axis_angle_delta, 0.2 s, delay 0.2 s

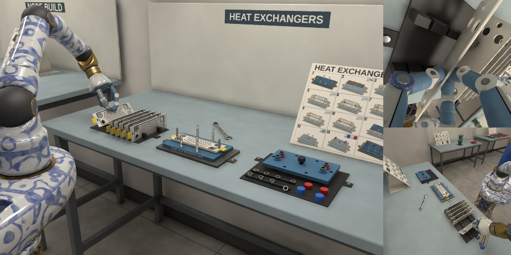R 558 -20 70, -22 -53 -82, -31 -76 57, 0, tips 0 -9 146, 5 4 146, -6 4 146. Base. Camera -675 -660 496, 91 23 -35, 24 -97 -1

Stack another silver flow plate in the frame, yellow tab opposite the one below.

position: 0.0 0.0 0.0; rotation: 0.90 -0.38 0.20 0.1; gripper: 0.4; thumb: 0.0 -0.3 0.0; index: 0.2 0.2 0.0; middle: -0.1 0.1 0.0
base: 0.0 0.0 0.0
